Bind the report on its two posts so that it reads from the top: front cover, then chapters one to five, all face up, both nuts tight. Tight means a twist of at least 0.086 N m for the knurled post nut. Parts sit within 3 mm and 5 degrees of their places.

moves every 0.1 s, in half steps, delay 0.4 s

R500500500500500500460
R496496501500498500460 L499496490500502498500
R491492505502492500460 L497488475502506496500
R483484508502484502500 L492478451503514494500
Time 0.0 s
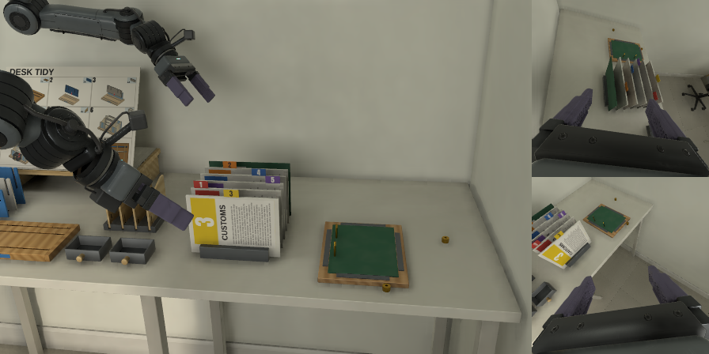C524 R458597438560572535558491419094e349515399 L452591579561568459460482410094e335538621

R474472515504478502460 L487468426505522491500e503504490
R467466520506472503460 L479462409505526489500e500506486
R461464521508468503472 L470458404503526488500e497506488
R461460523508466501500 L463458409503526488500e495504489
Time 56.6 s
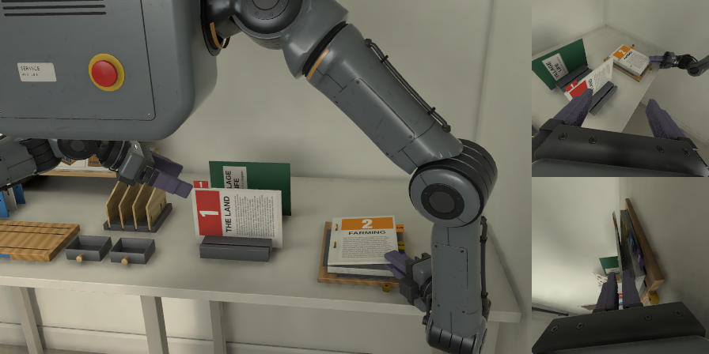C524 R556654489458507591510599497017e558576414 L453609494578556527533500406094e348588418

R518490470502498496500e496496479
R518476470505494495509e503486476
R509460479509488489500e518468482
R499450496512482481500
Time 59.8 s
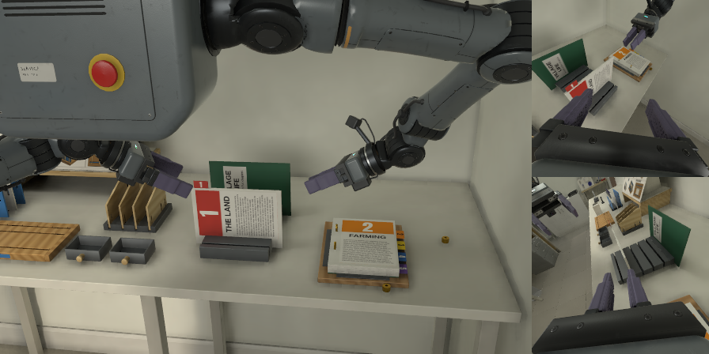C524 R514622515415550518527511596026e583537444 L453609494578556527533500406094e348589418

R459534509502498496500
R465526508
R475518505
R486512502
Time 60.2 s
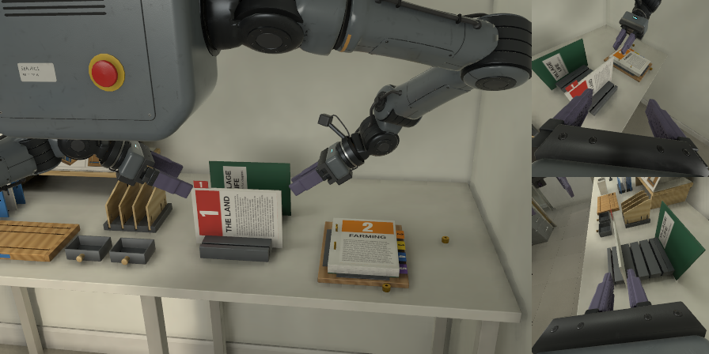C524 R505628521420559512515501599026e581543453 L453609494578556527533500406094e348589418

hold
R500500500
hold
hold
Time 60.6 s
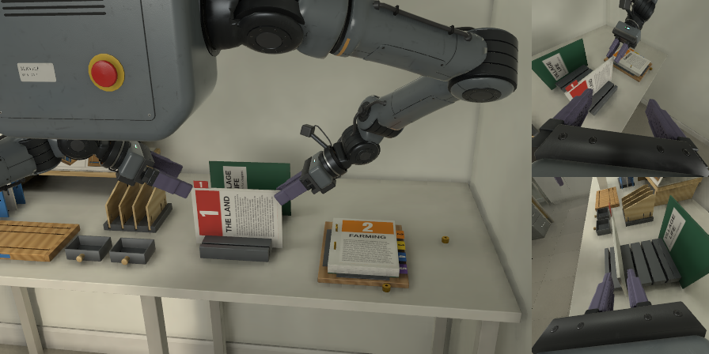C524 R499633522421560512515500599026e579547456 L453609494578556527533500406094e348589418

hold
R500500500500500500474
hold
hold
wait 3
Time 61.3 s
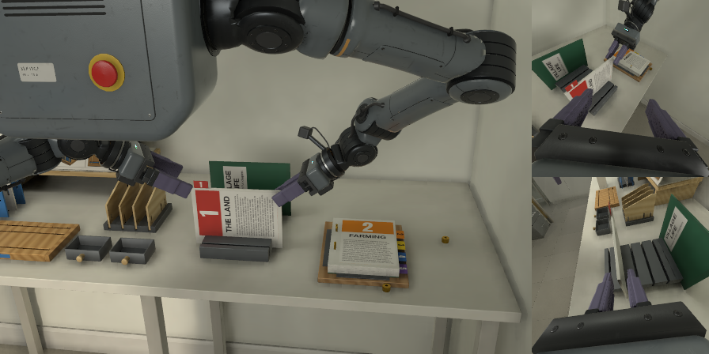C524 R498633522421560512515500599026e579547456 L453609494578556527533500406094e348589418

R500498500
R500490500e504488502
R500476500
R502458498500500502500
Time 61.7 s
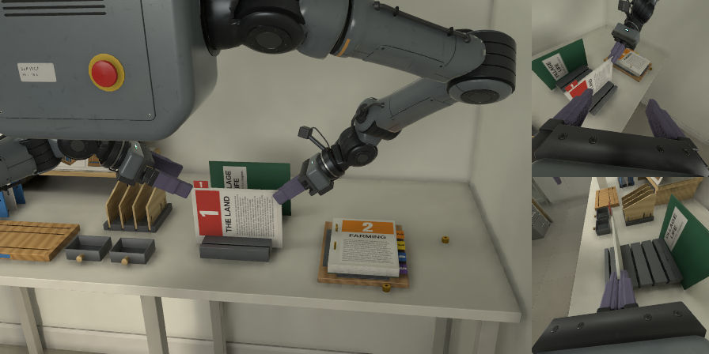C524 R498633522421560512515500599004e579547456 L453609494578556527533500406094e348589418

R504448497497502506500
R513456492493508511500
R520474486490514517500
R527494481487520521500
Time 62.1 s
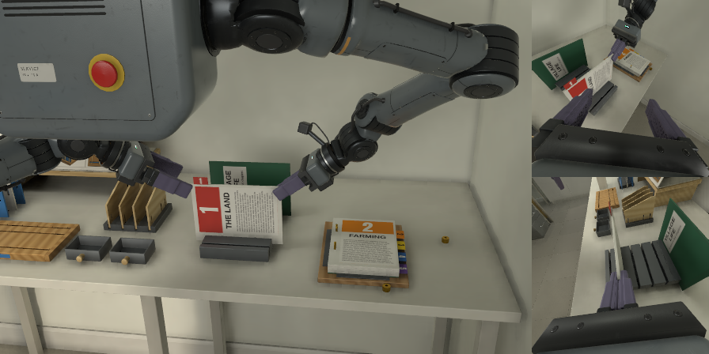C524 R498628522421560512515500599004e580544455 L453609494578556527533500406094e348589418

R531506480485522522500
R533510478483522524500
R533510478483522524500
R533512478483524522500
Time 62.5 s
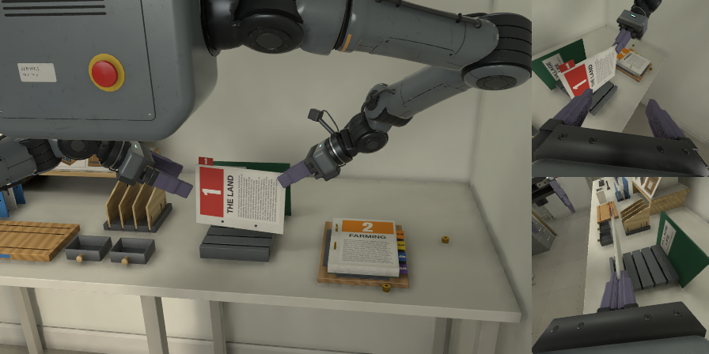C524 R503622519416552516525510596004e582540448 L453609494578556527533500406094e348589419

R533512478483524524500
R535510480483522524500
R535510480485522524500
R535510480485522522500
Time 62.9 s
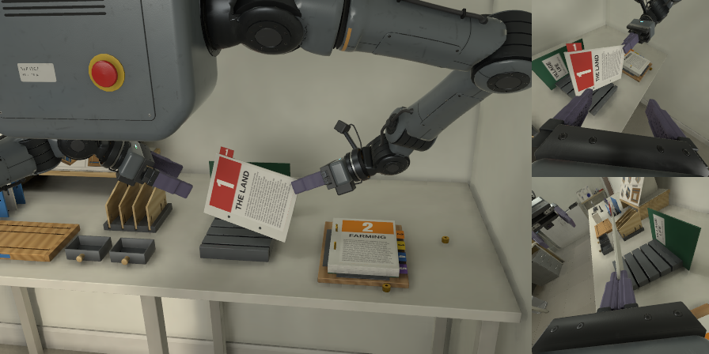C524 R510625514412539526538528588004e583539442 L453609494578556527533500406094e348589419

R535512478483522522500
R535512480483524524500
R535512480483524524500
R535512478483522524500
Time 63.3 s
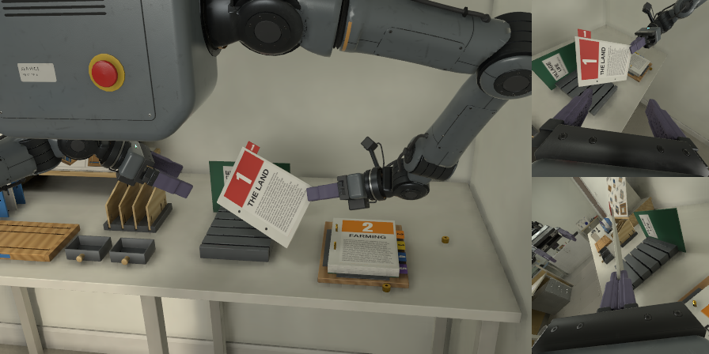C524 R518627510411527537546546576004e583540437 L453609494578556527533500406094e348589419

R535512480485522524500
R535512480485524524500
R537512480483524524500
R537512480483522524500
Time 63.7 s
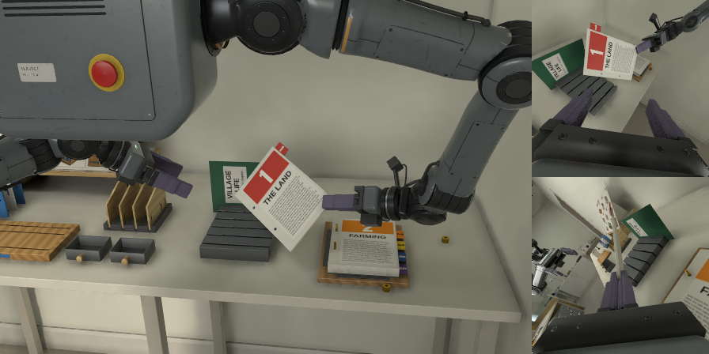C524 R526630505415518549548564560004e582543433 L453609494578556527533500406094e348589419

R537512480485522522500
R537514480485524524500
R537514478485524524500
R537514478485522524500
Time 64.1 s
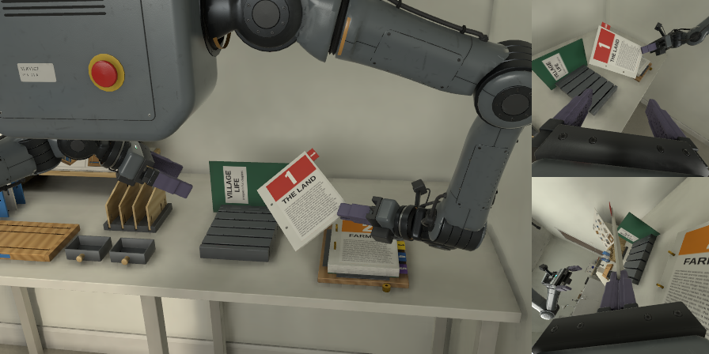C524 R534632501422511562544579542004e579549429 L453609494578556527533500406094e348589419

R539514481483522524500
R539514481483524524500
R539514481485524522500
R537516480485522522500
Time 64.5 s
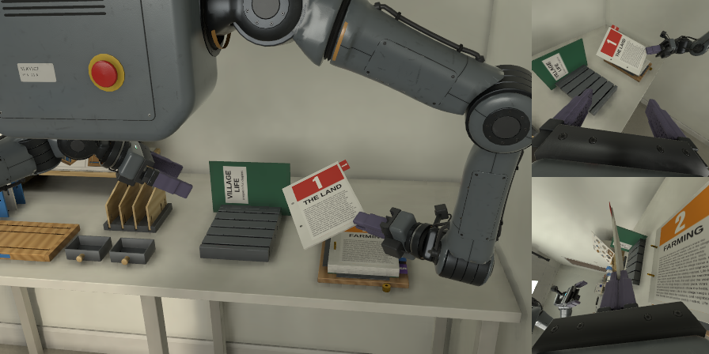C524 R542635496433506574535590524004e575556423 L452609494578556527533500406094e348589419

R537516480485520522500
R530522484488518519500
R520528488492512513500
R507526495497506506500
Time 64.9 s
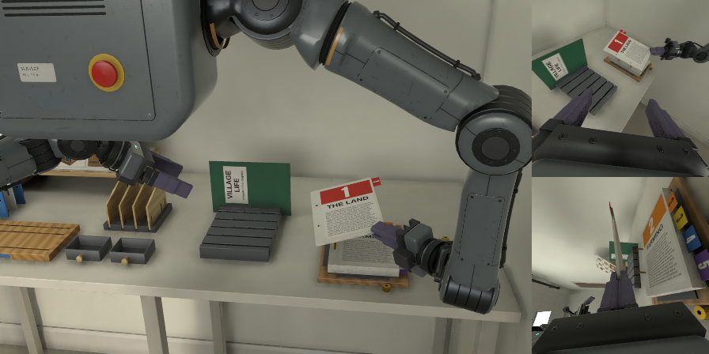C524 R551639492446506584521597507004e571560417 L453609494578556527533500406094e348589419

R502520500
R502512502
hold
R500500500
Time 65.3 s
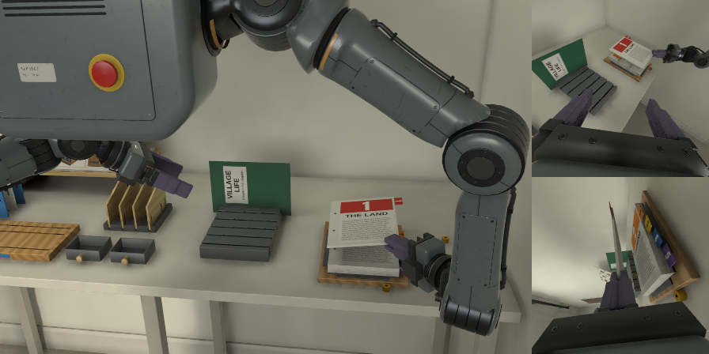C524 R556644489453507588512599498004e567565413 L452609494578556527533500406094e348589419

R500500500
hold
hold
R500502500
R502506500
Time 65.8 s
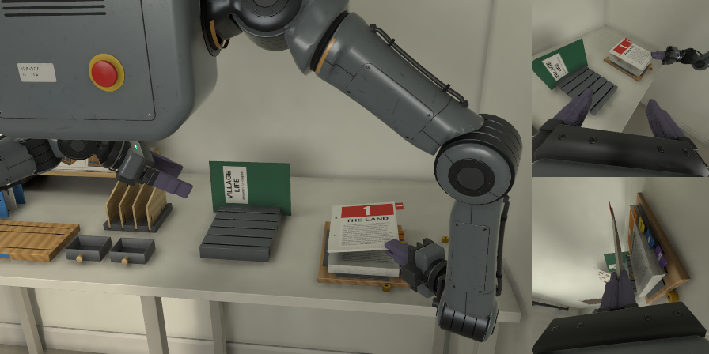C524 R556646489454507588512599498004e566567414 L453609494578556527533500406094e348589418

R502512502502500502500
R500514502
R500516502
R500518500
R500516500
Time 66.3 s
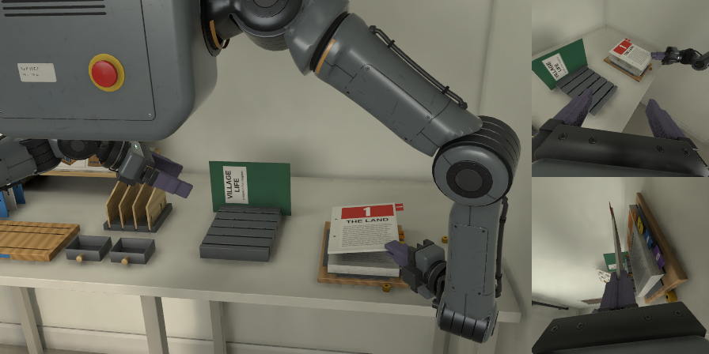C524 R556647489453507588512599498004e564570414 L453609494578556527533500406094e348589418

R500514500
R500508500
hold
hold
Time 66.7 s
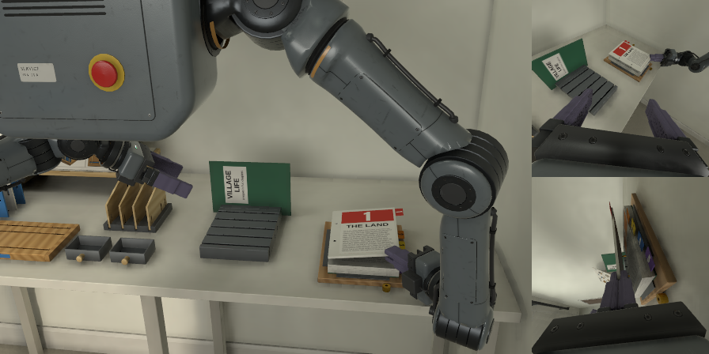C524 R556651489454507588511599498004e560574414 L453609494578556527533500406094e348589418

R500498502500500500514
R500498502500500500512
hold
hold
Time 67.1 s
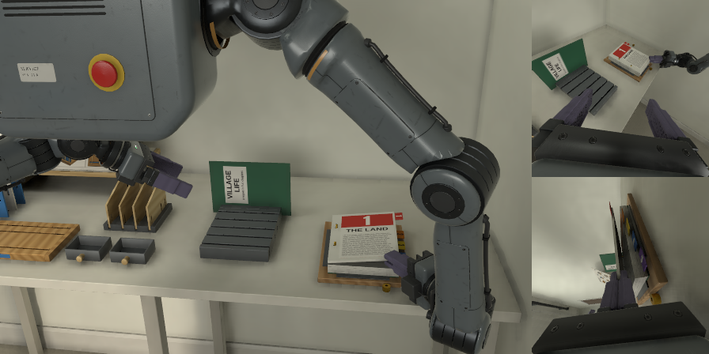C524 R556653489454507588511599498004e559575414 L453609494578556527533500406094e348589418

R500500498
R505500493e498506504
R510498485e496506500
R517494478500500498500e493504491
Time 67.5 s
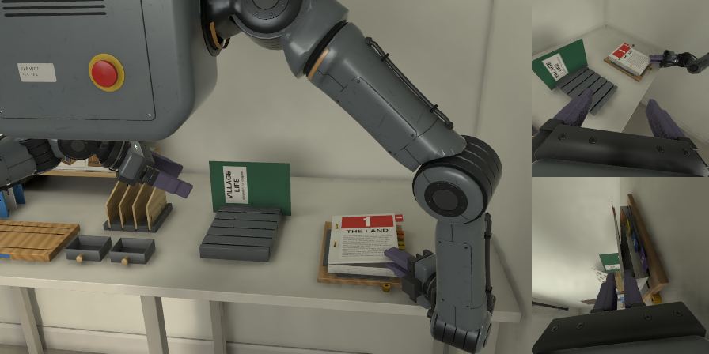C524 R556652489454507588512599498017e560575414 L453609494578556527533500406094e348589418

R520488468502498496510e492500485
R516472472505492493500e506486483
R508458485509488489500e524468487
R497450508514482482500e536460498
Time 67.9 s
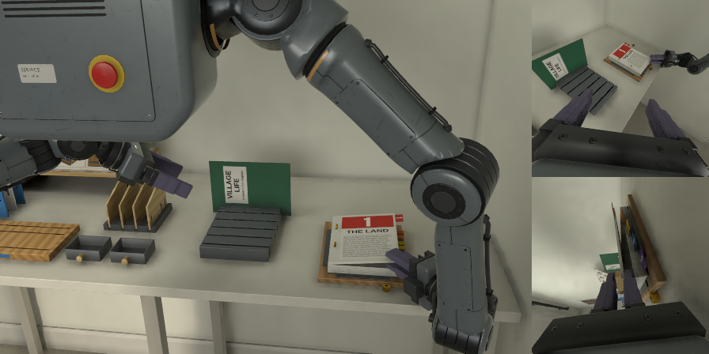C524 R558652487454507588512599498016e559576414 L453609494578556527533500406094e348589419

R483454526519478478500e538458515
R474466545519476478500
R467478554517478478500
R467480558517478476500
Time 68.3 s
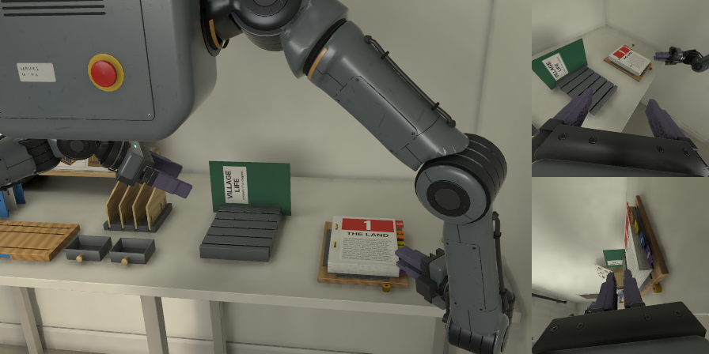C524 R560645483448506585519598505025e563570412 L453609494578556527533500406094e348589419

R469482557519476476500
R469484557519476478500
R467484556517478478500
R467482554517478476500
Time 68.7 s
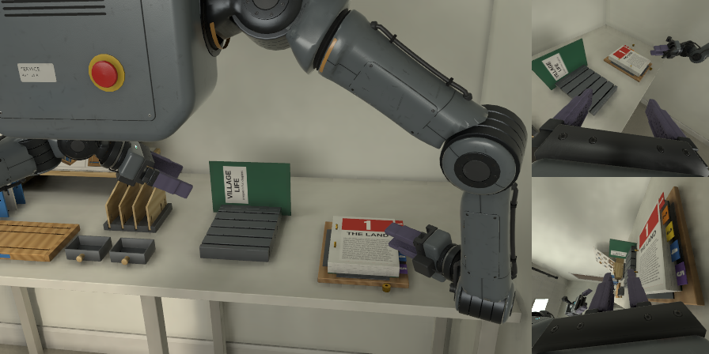C524 R554638493435505576533592523026e571562421 L452609494578556527533500406094e348589418

R469484555517478476500
R469484557517476476500
R469484557517476476500
R471484557517478476500
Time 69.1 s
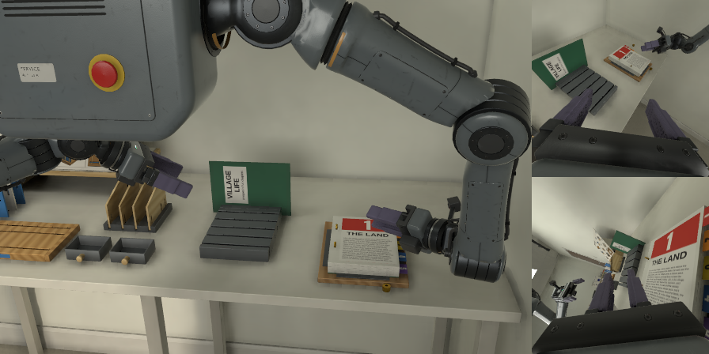C524 R547635505424507564542580542026e576557432 L452609494578556527533500406094e348589418

R471484555517478476500
R471484555517476476500
R471486557517476476500
R469486559519478476500
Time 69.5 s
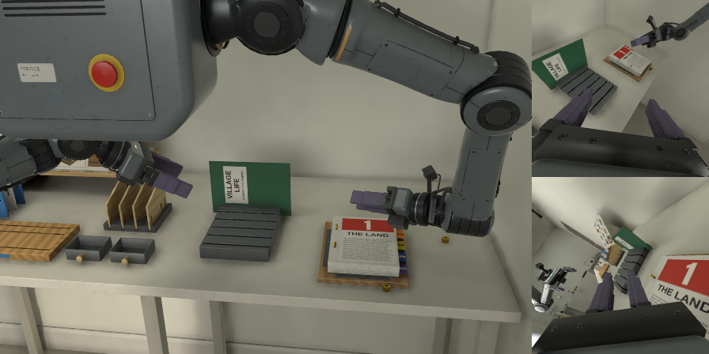C524 R539631518415513551547565560026e579550442 L453609494578556527533500406094e348589418

R471484557519478476500
R471484557517476478500
R473486559517478476500
R471486559517478476500
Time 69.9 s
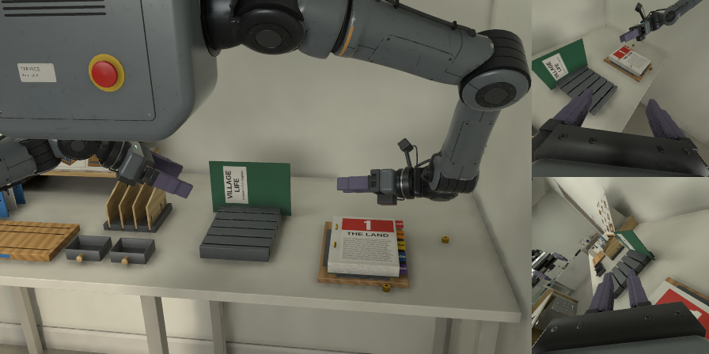C524 R533628530411523539545547576026e580545453 L453609494578556527533500406094e348589418

R471486557517476476500
R471490557517476476500
R469494555519478478500
R466508548517480478500
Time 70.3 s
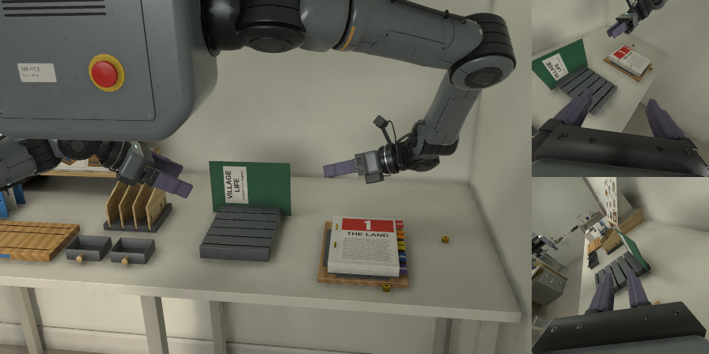C524 R526625543410534527537528588026e578540467 L453609494578556527533500406094e348589418

R461520538515482480500
R458526529512486485500
R455530519507490491500
R456530511
